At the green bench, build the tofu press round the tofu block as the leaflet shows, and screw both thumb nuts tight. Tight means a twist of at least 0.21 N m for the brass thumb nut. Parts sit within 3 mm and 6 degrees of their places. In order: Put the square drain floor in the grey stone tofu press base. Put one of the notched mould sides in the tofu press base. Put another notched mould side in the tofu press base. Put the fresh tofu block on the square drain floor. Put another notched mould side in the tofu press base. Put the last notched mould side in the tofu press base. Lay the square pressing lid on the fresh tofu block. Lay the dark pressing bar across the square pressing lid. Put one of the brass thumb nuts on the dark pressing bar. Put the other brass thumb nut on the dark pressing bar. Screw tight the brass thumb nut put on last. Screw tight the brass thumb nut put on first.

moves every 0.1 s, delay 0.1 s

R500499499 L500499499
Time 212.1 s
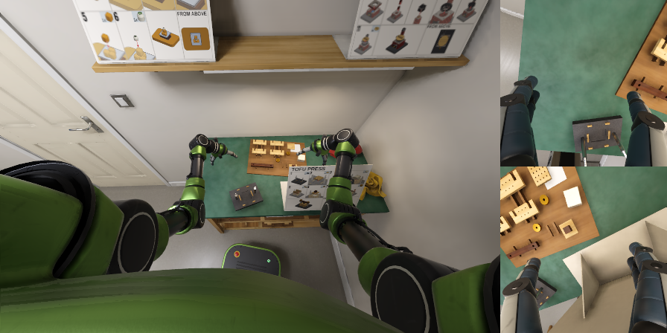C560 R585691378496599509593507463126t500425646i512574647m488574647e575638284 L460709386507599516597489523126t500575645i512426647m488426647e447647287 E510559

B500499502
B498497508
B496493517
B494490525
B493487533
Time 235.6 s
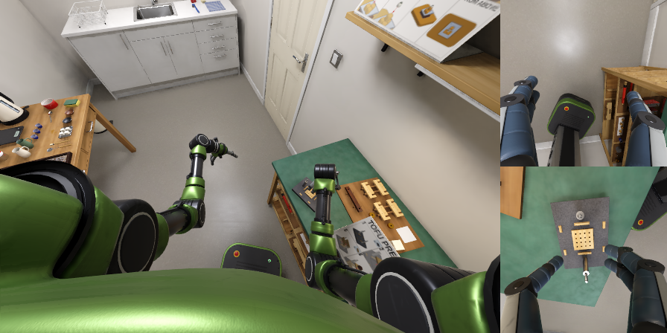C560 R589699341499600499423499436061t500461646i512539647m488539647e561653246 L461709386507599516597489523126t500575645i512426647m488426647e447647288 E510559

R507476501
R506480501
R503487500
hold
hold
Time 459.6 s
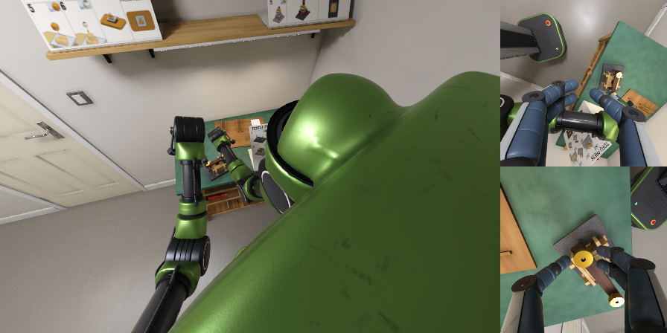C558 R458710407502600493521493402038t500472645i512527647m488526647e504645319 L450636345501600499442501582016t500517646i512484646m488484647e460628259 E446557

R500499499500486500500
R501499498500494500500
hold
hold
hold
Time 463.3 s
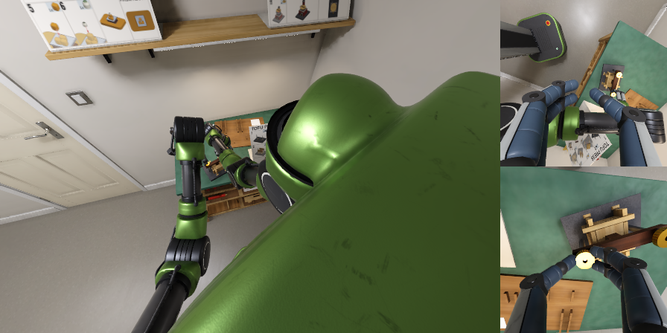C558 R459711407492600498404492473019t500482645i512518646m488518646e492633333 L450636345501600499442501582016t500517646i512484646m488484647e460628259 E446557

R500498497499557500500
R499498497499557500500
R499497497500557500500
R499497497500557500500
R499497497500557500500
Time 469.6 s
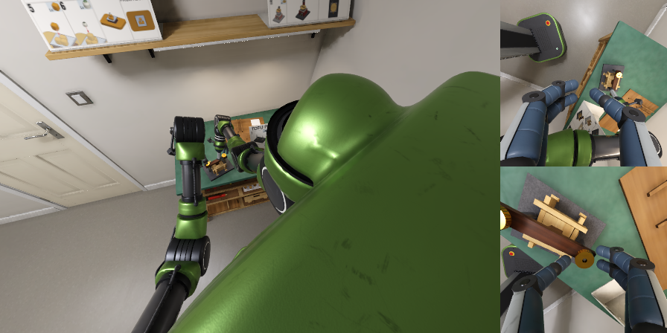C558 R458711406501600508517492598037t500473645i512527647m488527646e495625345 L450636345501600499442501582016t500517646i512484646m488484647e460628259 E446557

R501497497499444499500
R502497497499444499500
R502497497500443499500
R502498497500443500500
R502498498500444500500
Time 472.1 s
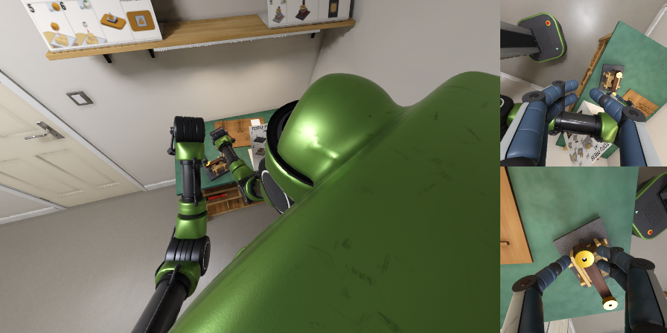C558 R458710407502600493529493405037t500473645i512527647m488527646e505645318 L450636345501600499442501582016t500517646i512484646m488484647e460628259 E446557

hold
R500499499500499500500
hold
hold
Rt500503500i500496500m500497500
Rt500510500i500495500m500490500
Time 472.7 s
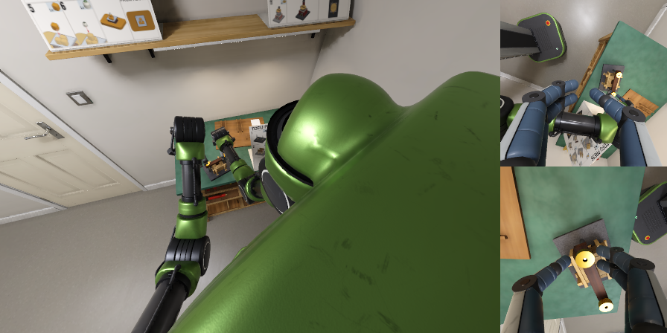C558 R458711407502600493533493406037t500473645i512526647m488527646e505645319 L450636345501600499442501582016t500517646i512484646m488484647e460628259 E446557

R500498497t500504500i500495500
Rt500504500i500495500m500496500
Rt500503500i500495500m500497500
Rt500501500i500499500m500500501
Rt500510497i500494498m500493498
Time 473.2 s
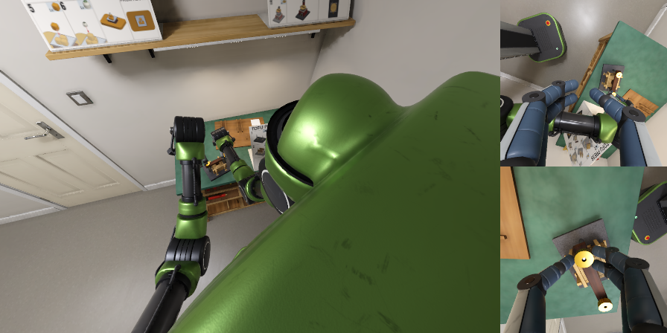C558 R458710407502600493533493406023t500479645i512519647m488518646e505645318 L450636345501600499442501582016t500517646i512484646m488484647e460628259 E446557

Rt500518492i500488495m500486495
Rt500520491i500485494m500484494
Rt500517493i500488496m500487495
R501498498500501500500i500487495m500487495
R501498498500507500500i500488496
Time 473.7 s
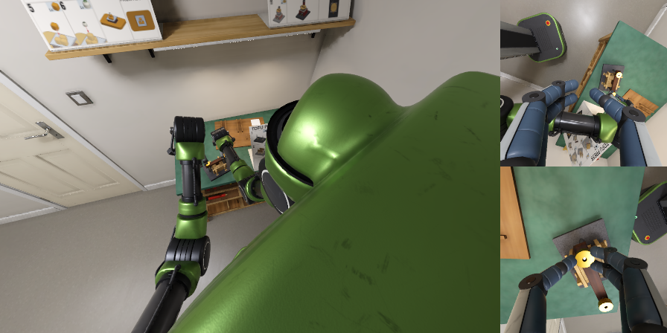C558 R458711407502600493533493406018t500482644i512518646m488516646e505645318 L450636345501600499442501582016t500517646i512484646m488484647e461628258 E446557

R501498498500514500500m500488496
R502498498500526500500t500515494
R502498498500536500500
R502498498500544500500i500489496
R502498498500548500500
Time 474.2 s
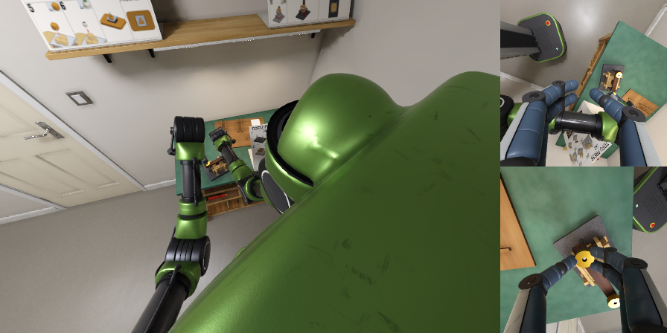C558 R458711407500600492505492400018t500482644i512517646m488516646e503644319 L450636345501600499442501582016t500517646i512484646m488484647e461628258 E446557

R502498498501552499500
R502498498501555499500
R502498497500556499500
R501498497500557499500
R501498497500557499500
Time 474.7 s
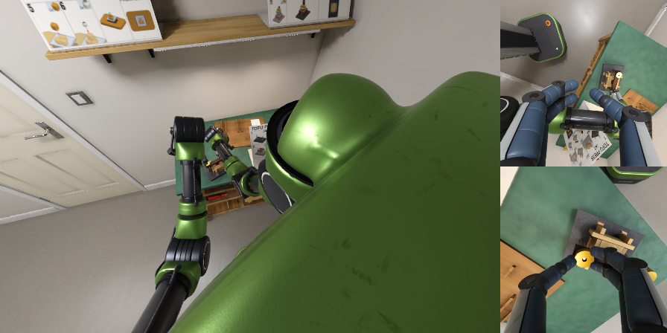C558 R459711407495600494438492422018t500482644i512517646m488516646e497640325 L450636345501600499442501582016t500517646i512484646m488484647e461628258 E446557

R501498497500557499500
R501498496500557499500t500514495i500490497m500489496
R501498496500557499500
R501498496499557499500
R500498496499557500500
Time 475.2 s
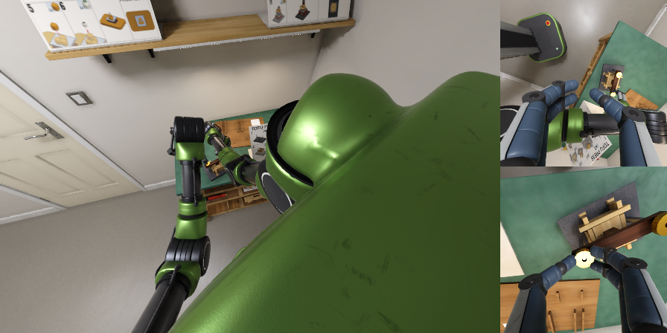C558 R459711406492600500401492488018t500481644i512517646m488516646e491631335 L450636345501600499442501582016t500517646i512484646m488484647e460628258 E446557

R500498496499556500500
R500498496499556500500i500491497m500490496
R499498496499557500500t500514495
R499498496499557500500
R498498496499557500500
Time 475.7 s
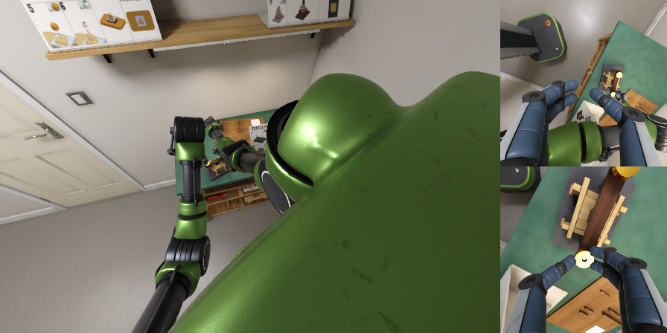C558 R459711406494600504417492555018t500481644i512517646m488516646e489624343 L450636345501600499442501582016t500517646i512484646m488484647e460628259 E446557

R498497496499557501500
R498498496499557501500
R498498496500557501500
R498498497500557501500
R497498497500556501500
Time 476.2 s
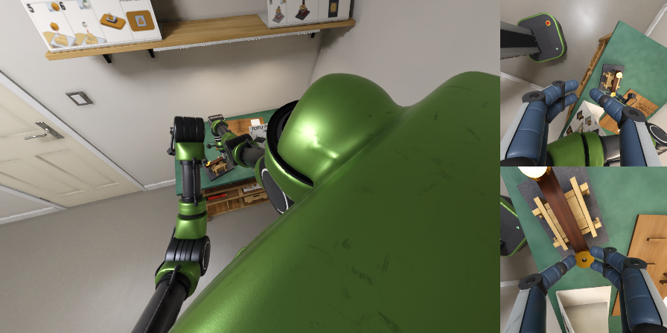C558 R458711406499600507480493598018t500481644i512517646m488516646e492622346 L450636345501600499442501582016t500517646i512484646m488484647e460628258 E446557

R497498498499556501500
R497498498500557501500
R497498499500557501500
R497498499500557501500
R498498499500557502500
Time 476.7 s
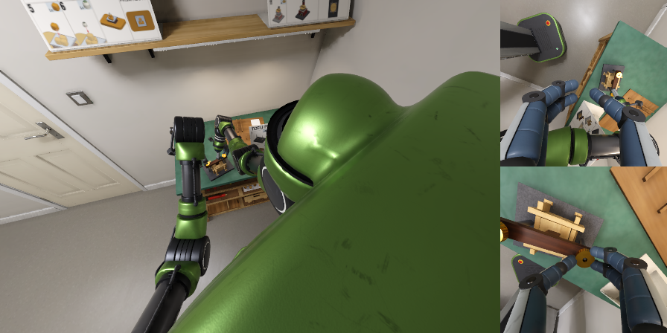C558 R458711406505600506560492579018t500482644i512518646m488517646e500633339 L450636345501600499442501582016t500517646i512484646m488484647e460628259 E446557

R498498500501557502500
R498498500501557501500
R499498500501556501500t500512496m500488496
R499498500501556501500
R499498500501555501500
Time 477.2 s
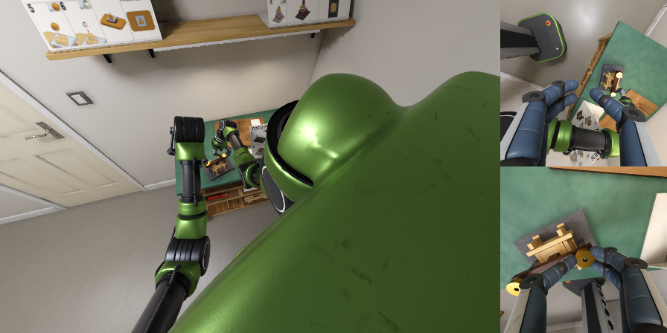C558 R458711406507600501599492513018t500482644i512518646m488517646e505641328 L450636345501600499442501582016t500517646i512484646m488484647e460628259 E446557

R499498500501554501500
R500498500500552501500t500511496m500489496
R500498500500549501500
R500498500501546501500m500490496
R500498499501539500500t500510496i500491497
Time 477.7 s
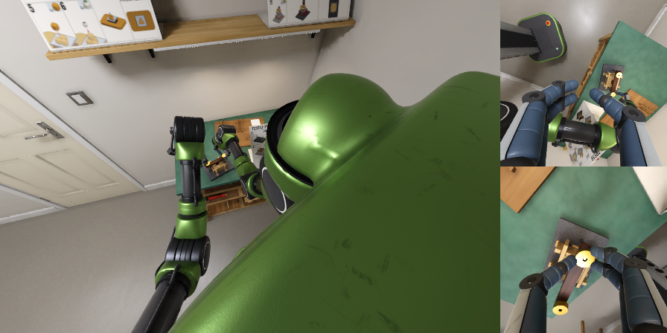C558 R458711407506600495583493444018t500482645i512518646m488517646e507645321 L450636345501600499442501582016t500517646i512484646m488484647e460628259 E446557

R500497499501530500500
R500498499501519500500
hold
hold
Rt500512496i500490496m500489496
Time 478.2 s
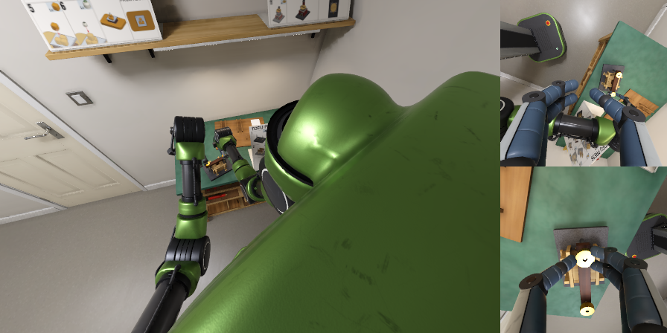C558 R458711407504600495560494420018t500482644i512518646m488517646e506645319 L450636345501600499442501582016t500517646i512484646m488484647e460628259 E446557

R500497499500500500500
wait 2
Rt500506498i500495498m500494498
Rt500499500i500499500m500499500
Rt500498500i500501500m500501500
R500498498t500497500i500502500m500502500
Rt500497500i500504500m500503500
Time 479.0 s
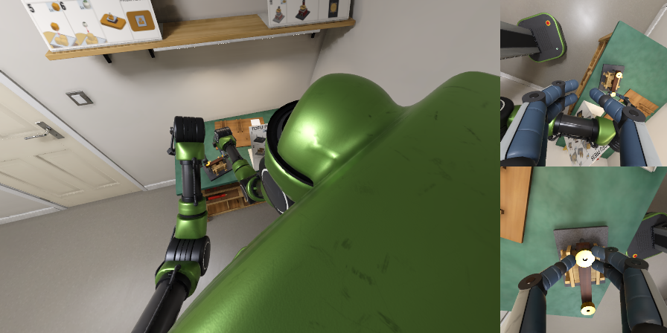C558 R458710407504600495560494420023t500480645i512520646m488519647e506645319 L450636345501600499442501582016t500517646i512484646m488484647e460628259 E446557

Rt500494500i500507500m500508500
Rt500494501i500508500m500508500
Ri500504500m500506500
Rt500497500
hold
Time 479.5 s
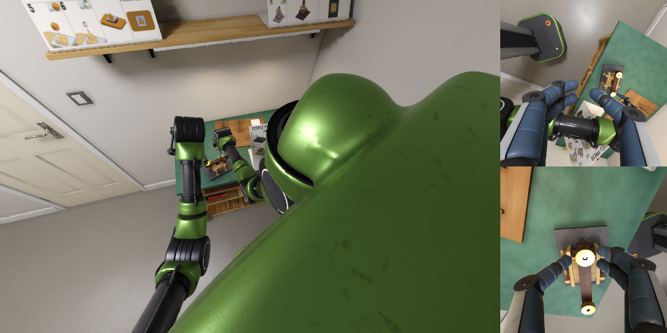C558 R458710407504600495560494420037t500473645i512527646m488527647e506645319 L450636345501600499442501582016t500517646i512484646m488484647e460628259 E446557

R501499499500496500500t500499500
R500498499500490500500
R500498499500480500500
R500498498500469500500
R500499498500460500500
R500499497500454500500
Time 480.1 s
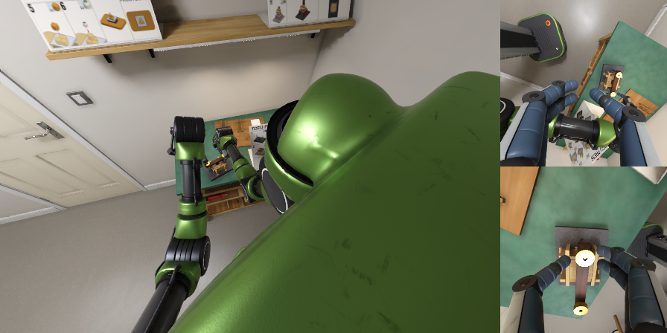C558 R458710407506600496577493436038t500472646i512527646m488527647e507645321 L450636345501600499442501582016t500517646i512484646m488484647e460628259 E446557

R500499497500450501500
R499498498500446501500
R499498498500444501500
R500498498500443501500
R500498497500443501500
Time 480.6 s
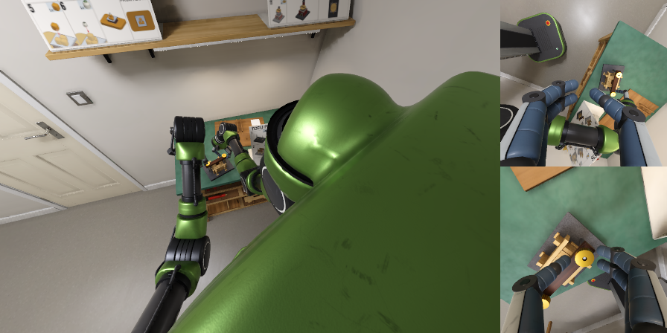C558 R458710406507600500600493502038t500472646i512527646m488527647e505641328 L450636345501600499442501582016t500517646i512484646m488484647e460628259 E446557

R500498497500443500500
R500498498500443500500
R500498498500443500500
R501498498499443500500
R501498497499443500500
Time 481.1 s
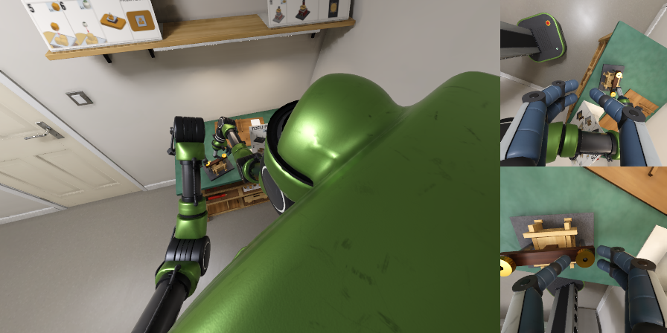C558 R458710406505600506569492572038t500472646i512527646m488527647e501633339 L450636345501600499442501582016t500517646i512484646m488484647e460628259 E446557

R501498497498447500500
R501499497497456501500
R501499498496469501500
R501498498497482501500
hold
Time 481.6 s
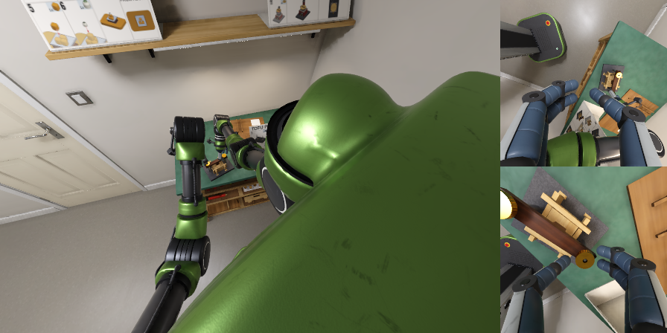C558 R458711406500600504513496599038t500472646i512527646m488527647e495622348 L450636345501600499442501582016t500517646i512484646m488484647e461628259 E446557

hold
hold
hold
hold
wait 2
R501498497
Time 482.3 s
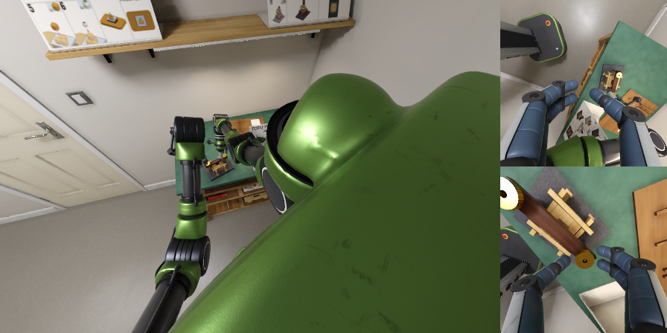C558 R458711406500600504509497600038t500472646i512527646m488527647e494621348 L450636345501600499442501582016t500517646i512484646m488484647e461628259 E446557

hold
hold
hold
R502498498t500504500i500496500m500495500
R503498498t500505500i500489500m500490500
Rt500505500i500490500m500495500
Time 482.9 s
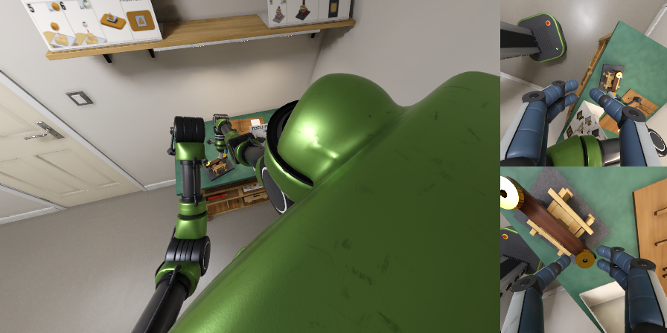C558 R458711406500600504509496600035t500474646i512526646m488525647e494622348 L450636345501600499442501582016t500517646i512484646m488484647e461628259 E446557

R502498498500501500500t500505500i500495500m500494500
R501498498500509500500t500505500i500497500m500496500
R501498498500519500500t500502499m500498499
R500498498500533500500t500507497i500493498m500495498
R500498498500545500500t500510496i500491497m500493497
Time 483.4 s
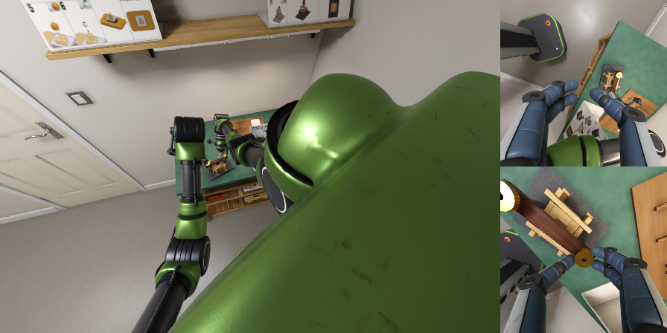C558 R459711406500600503521497598022t500479645i512518647m488518646e497624346 L450636345501600499442501582016t500517646i512484646m488484647e461628259 E446557

R500498498500553500500t500510496m500493497
R500498498501556500500t500511496i500491497m500492498
R500498499501558500500t500513495i500489496m500491497
R500498499501558501500t500515494i500487495m500490496
R500498499501558501500i500488495
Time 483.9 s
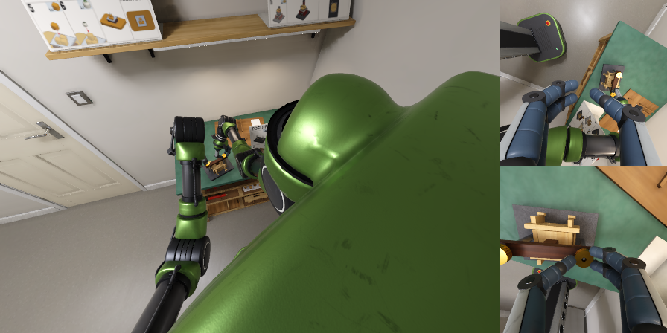C558 R459711406504600503580495560018t500481644i512516646m488516646e504636335 L450636345501600499442501582016t500517646i512484646m488484647e461628259 E446557

R500498499501558501500t500516494i500487495m500489496
R501498500501558501500
R501498500501557501500
R501497500501556501500
R501497500501554500500
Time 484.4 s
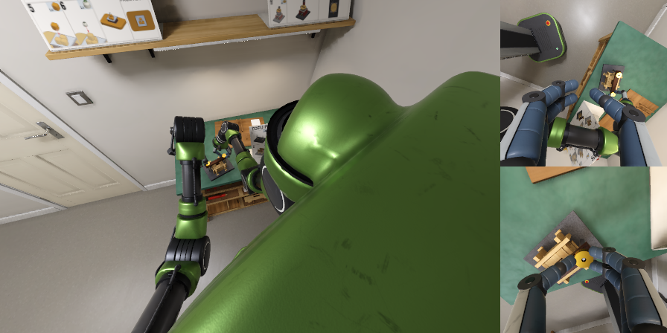C558 R459711406504600499599496484018t500481644i512516646m488515645e508644323 L450636345501600499442501582016t500517646i512484646m488484647e461628259 E446557

R501498500501551500500
R501498500502546500500
R501497500502538500500
R501497500502529500500t500515495i500488496m500490497
R501497500501519500500
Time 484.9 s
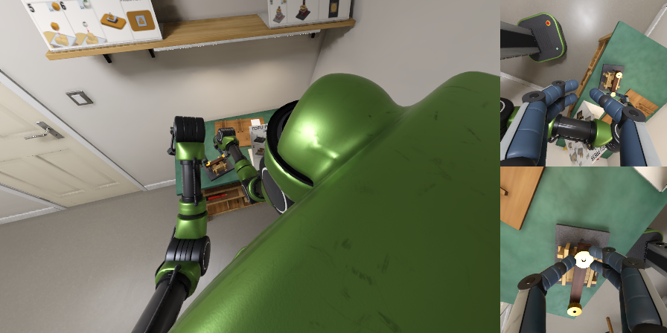C558 R459711406503600497569496428018t500481644i512516646m488516646e508646317 L450636345501600499442501582016t500517646i512484646m488484647e461628259 E446557

hold
hold
Rt500513496i500489496m500491497
Rt500512496i500490496
Rt500511496m500492497
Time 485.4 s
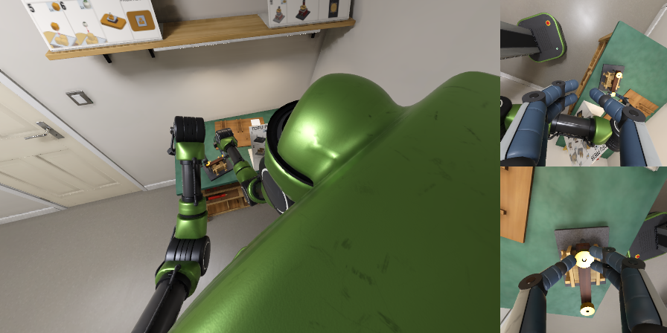C558 R458711407502600497560496420018t500481645i512516646m488516646e508646317 L450636345501600499442501582016t500517646i512484646m488484647e461628259 E446557

Rt500506498i500495498m500496498
Rt500501500i500499500m500499500
Rt500499500i500501500m500501500
Rt500497500i500503500m500503500
Rt500496500i500504500m500504500
R501499499t500493500i500509500m500508500
Rm500508500
Rm500505500
R500499498
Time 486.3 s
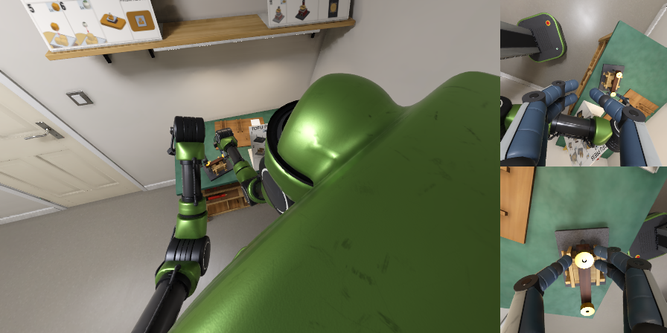C558 R459710407502600497560496420034t500473645i512525647m488524646e507646317 L450636345501600499442501582016t500517646i512484646m488484647e460628259 E446557

Rm500501500
R500498498499497499500
R500498499498491498500
R500498499497481498500
R500498498498471498500
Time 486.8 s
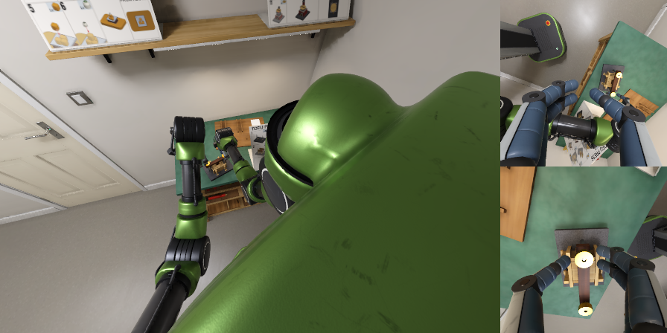C558 R458710407504600496564495423038t500472645i512527647m488527646e507646318 L450636345501600499442501582016t500517646i512484646m488484647e460628259 E446557

R500498498499463499500
R499498498500458500500
R500499498500454500500
R499499498500451501500
R500498498500449501500
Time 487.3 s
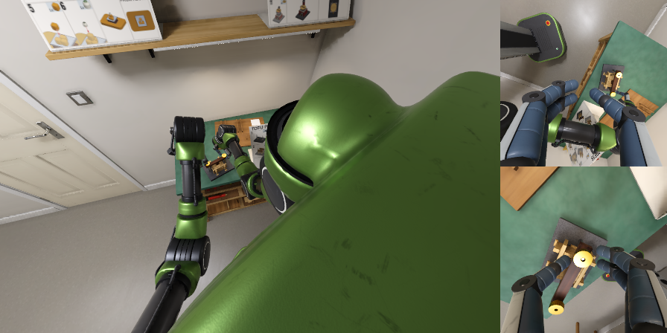C558 R458710406508600498596492473038t500472645i512527647m488527646e507643324 L450636345501600499442501582016t500517646i512484646m488484647e460628259 E446557

R500498498499448501500
R500498498500448500500
R500498498500447500500
R500498497500447500500
R500498498499447500500
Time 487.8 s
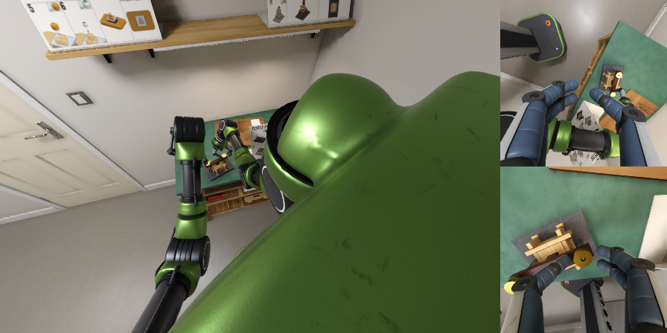C558 R459710406507600504590492544038t500472645i512527647m488527646e504638333 L450636345501600499442501582016t500517646i512484646m488484647e460628259 E446557

R501499497498452501500
R501500498497460502500
R501500498496471504500
R501499499495484504500
R501498499496493503500
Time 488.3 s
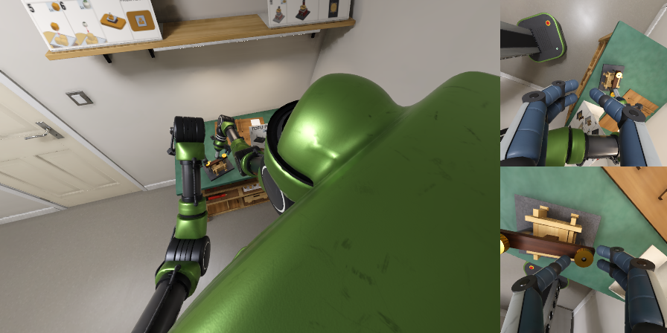C558 R459711406502600503556497583038t500472645i512527647m488527646e500630342 L450636345501600499442501582016t500517646i512484646m488484647e461628259 E446557

R501498498497498502500
hold
hold
hold
hold
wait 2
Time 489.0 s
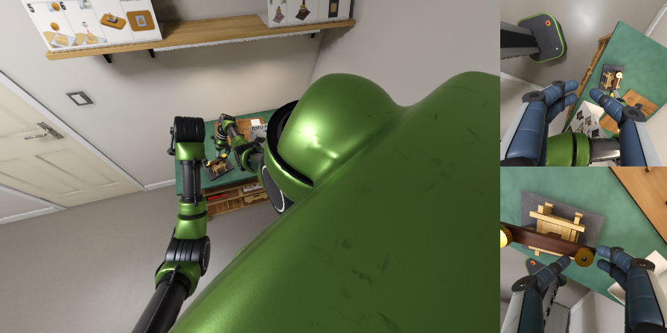C558 R459711406500600500555500584038t500472645i512527647m488527646e500628344 L450636345501600499442501582016t500517646i512484646m488484647e460628259 E446557

R500499499
hold
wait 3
Rt500508500i500491500m500492500
Rt500511500i500488500m500488500
Rt500503500i500499500m500499500
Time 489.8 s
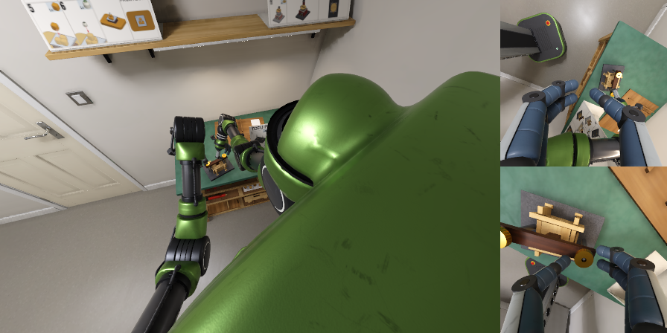C558 R459711406500600500555500584031t500475645i512523647m488524647e500627344 L450636345501600499442501582016t500517646i512484646m488484647e460628259 E446557

Rt500507498i500494498m500494498
Rt500515494i500489496m500489496
Rt500524489i500480492m500481493
Rt500523489
Rt500524489i500481493m500484494
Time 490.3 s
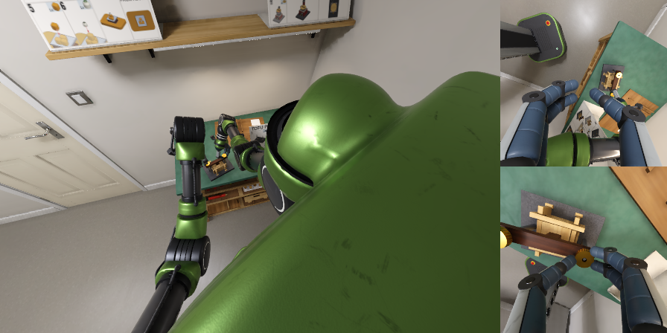C558 R459711406500600500555500584018t500482644i512517646m488516645e500627344 L450636345501600499442501582016t500517646i512484646m488484647e461628259 E446557

hold
Rt500523490
R501498499500505500500
R501498499500513500500
R501498499500521500500
R501498499500526500500
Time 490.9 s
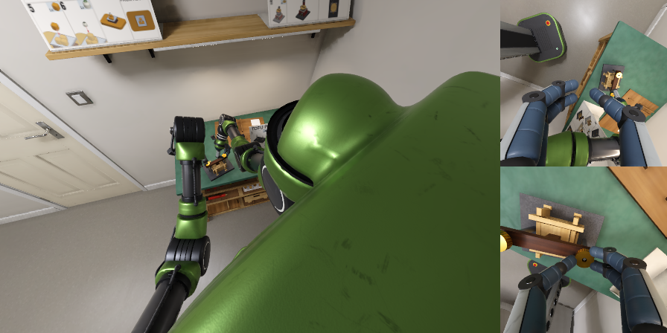C558 R459711406500600500563500578017t500482644i512517646m488516645e501629343 L450636345501600499442501582016t500517646i512484646m488484647e461628259 E446557

R500498499500523500500
R500498499500516500500
hold
hold
R501498499
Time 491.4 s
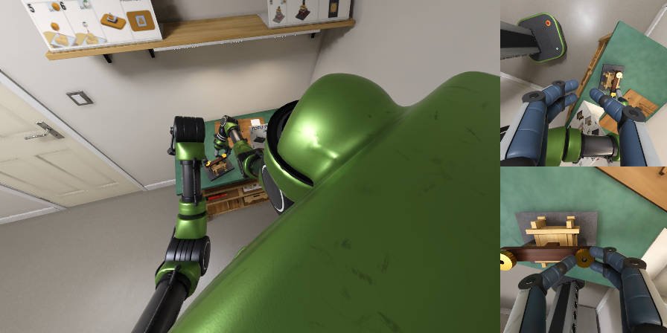C558 R458711406501600500577500563017t500482644i512517646m488516645e503633339 L450636345501600499442501582016t500517646i512484646m488484647e460628259 E446557

hold
R501498499501501501500
R501498499501506500500
R501498500500512500500
R501498500500516500500
R501498500500518500500
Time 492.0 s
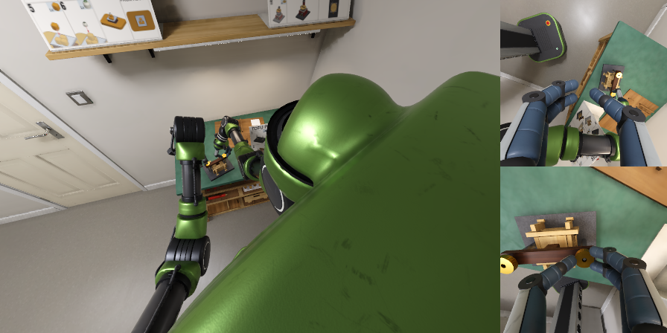C558 R458711406500600500583500556018t500482644i512517646m488516645e504635337 L450636345501600499442501582016t500517646i512484646m488484647e461628259 E446557

hold
R501498499500508500500
hold
hold
hold
